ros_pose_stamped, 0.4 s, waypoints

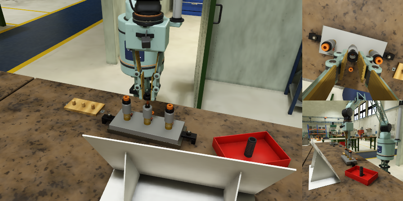R 780 306 173, 0 0 -100, 12 -99 0, 27. Camera 1493 550 624, -80 -26 -54, -32 95 1
pose: {position: {x: 0.7800, y: 0.3063, z: 0.1731}, orientation: {x: -0.998, y: -0.059, z: -0.001, w: 0.002}}
gripper: {position: 0.0266}

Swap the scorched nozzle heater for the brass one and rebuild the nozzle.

pose: {position: {x: 0.7800, y: 0.3061, z: 0.1610}, orientation: {x: -0.998, y: -0.058, z: 0.000, w: 0.001}}
gripper: {position: 0.0000}
